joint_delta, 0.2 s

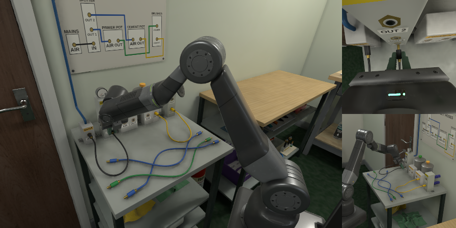R joints -9 46 72 -22 42 48, 735 -16 896, 40 -20 -89, -43 -90 0, 13. Torso joints 367. Camera 178 518 1398, 39 -78 -48, -88 -46 4

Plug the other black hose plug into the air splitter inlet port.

R506509483505498486487
